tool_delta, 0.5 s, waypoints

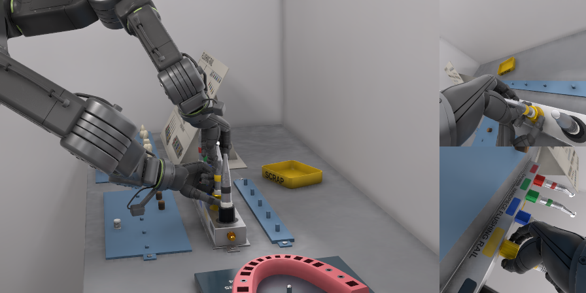R -13 460 1378, 87 41 -27, 30 0 95, 29, tips 13 19 105, 20 62 105, 6 60 106, -8 34 56, -18 33 50. L -15 382 1379, 0 100 0, -53 0 -85, 10, tips 13 -27 104, 18 -52 106, 3 -47 106, -11 -42 102, -23 -43 92. Base. Camera 514, -1 25 97, 100 3 0

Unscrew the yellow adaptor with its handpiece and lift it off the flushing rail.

R500500500474500488482t501510498i500495500m500496499r500500500l500500499 L501500500499500602518t500509500i499490499m500486499r500488500l500485500 B500500500
